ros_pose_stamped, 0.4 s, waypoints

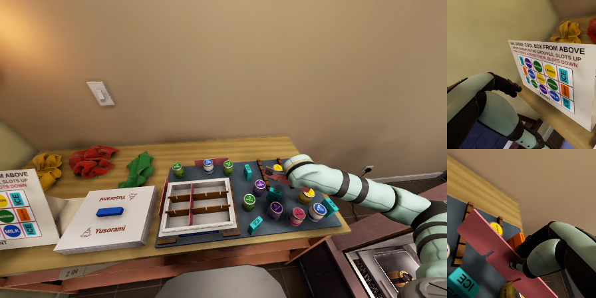R 418 -298 169, 7 -9 -99, 82 -57 11, 0, tips 14 35 104, 18 44 105, 5 44 105. L 303 574 324, 0 0 -100, -26 -97 0, 81, tips 13 10 103, 18 -89 104, 3 -90 105. Base. Camera 99 -8 646, 72 -8 -69, -10 -99 1
right_pose: {position: {x: 0.4179, y: -0.2982, z: 0.1693}, orientation: {x: 0.885, y: 0.463, z: 0.009, w: 0.057}}
right_gripper: {position: 0.0000}
right_thumb: {thumb_x: 0.0136, thumb_y: 0.0353, thumb_z: 0.1037}
right_index: {index_x: 0.0178, index_y: 0.0441, index_z: 0.1048}
right_middle: {middle_x: 0.0053, middle_y: 0.0444, middle_z: 0.1050}
left_pose: {position: {x: 0.3028, y: 0.5738, z: 0.3245}, orientation: {x: 0.991, y: -0.132, z: 0.002, w: 0.001}}
left_gripper: {position: 0.0806}
left_thumb: {thumb_x: 0.0127, thumb_y: 0.0103, thumb_z: 0.1033}
left_index: {index_x: 0.0178, index_y: -0.0891, index_z: 0.1042}
left_middle: {middle_x: 0.0034, middle_y: -0.0896, middle_z: 0.1052}
base: {forward: 0.0000, left: 0.0000, turn_left: 0.000}

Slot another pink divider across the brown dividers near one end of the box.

right_pose: {position: {x: 0.4139, y: -0.1971, z: 0.1688}, orientation: {x: 0.747, y: 0.663, z: 0.024, w: 0.049}}
right_thumb: {thumb_x: 0.0185, thumb_y: 0.0703, thumb_z: 0.0804}
right_index: {index_x: 0.0155, index_y: 0.0209, index_z: 0.0904}
right_middle: {middle_x: 0.0039, middle_y: 0.0304, middle_z: 0.0970}
left_pose: {position: {x: 0.3028, y: 0.5734, z: 0.3249}, orientation: {x: 0.991, y: -0.134, z: 0.002, w: -0.001}}
base: {forward: -0.0001, left: 0.0001, turn_left: 0.000}
